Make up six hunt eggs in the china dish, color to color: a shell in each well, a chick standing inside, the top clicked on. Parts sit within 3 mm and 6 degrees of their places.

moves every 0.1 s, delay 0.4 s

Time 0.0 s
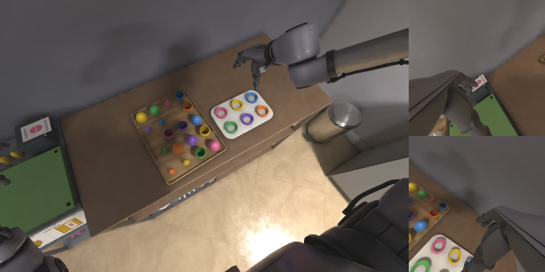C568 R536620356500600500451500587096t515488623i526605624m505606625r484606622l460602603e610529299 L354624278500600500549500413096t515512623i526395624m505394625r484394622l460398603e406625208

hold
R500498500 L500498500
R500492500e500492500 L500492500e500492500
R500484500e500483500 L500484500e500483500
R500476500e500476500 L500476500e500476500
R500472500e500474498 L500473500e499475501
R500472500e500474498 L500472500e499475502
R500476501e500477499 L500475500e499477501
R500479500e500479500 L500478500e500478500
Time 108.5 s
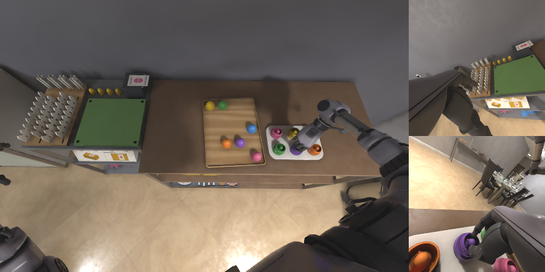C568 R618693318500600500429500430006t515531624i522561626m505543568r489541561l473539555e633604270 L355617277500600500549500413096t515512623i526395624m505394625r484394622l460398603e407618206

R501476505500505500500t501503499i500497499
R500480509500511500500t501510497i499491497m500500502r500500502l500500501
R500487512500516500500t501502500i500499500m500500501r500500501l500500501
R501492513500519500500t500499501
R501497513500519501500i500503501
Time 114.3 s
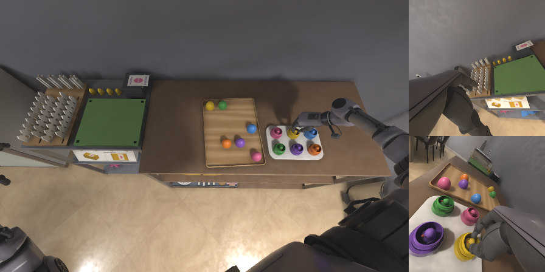C568 R619693340500600500406500535003t515534624i522560626m505544569r488541561l473539555e636597270 L355617277500600500549500413096t515512623i526395624m505394625r484394622l460398603e407618206

Rm500499504r500499504l500499503
hold
hold
R500494500t500497500i500502500
R500488500
R500484501
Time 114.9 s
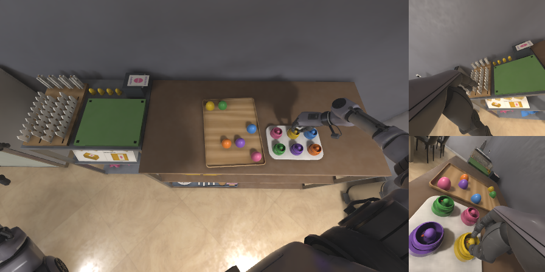C568 R619693340500600500406500535005t515532624i522561625m505543571r489540563l473538557e636597270 L355617277500600500549500413096t515512623i526395624m505394625r484394622l460398603e407618206

R500485501m500500501r500500501l500500501
R499491500
Rr500500501
Rm500500501r500500501
hold
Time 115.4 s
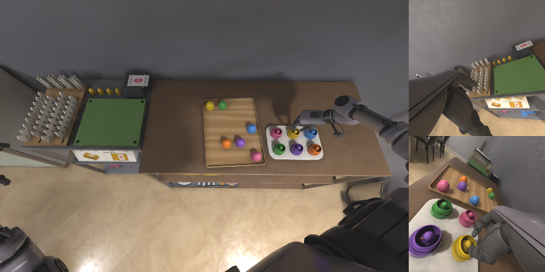C568 R619689340500600500406500535009t515529624i522563625m505543573r489540564l473538558e638591272 L355617277500600500549500413096t515512623i526395624m505394625r484394622l460398603e407618206

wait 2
Rt500499501i500503501m500500501
Rt500490502i501513503m500501512
Rt500476502i503528502m500515535
Rt500466499i503532499m500538546
Rt501469497i503528496m500557536
Rm500547516
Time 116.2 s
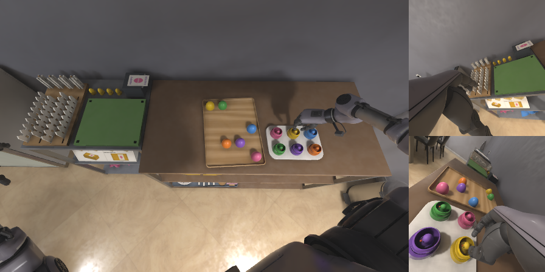C568 R619687340500600500406500535009t515529624i522563626m505543574r489540566l473538559e639588273 L355617277500600500549500413096t515512623i526395624m505394625r484394622l460398603e407618206

Rm500528502
hold
hold
R490499501500501500500t500506501i499495501m500499499
R478499503500502500500t500509501i499491501m500494500
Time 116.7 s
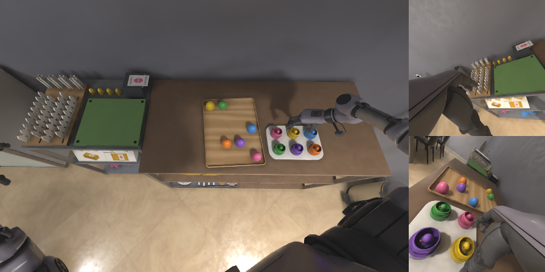C568 R619687340500600500406500535095t515490624i526604625m505596627r489540566l473538559e639588273 L355617277500600500549500413096t515512623i526395624m505394625r484394622l460398603e407618206

R464500505500504500500t500511501i499489501m500491500
R453501505500504500500t499511500i499490500m500490500
R447501506500505500500t499511500i499490500m500490500
R445500507500505500500t500505500i499491500m500490500
R446500507500505501500t500505500i500496500m500490500
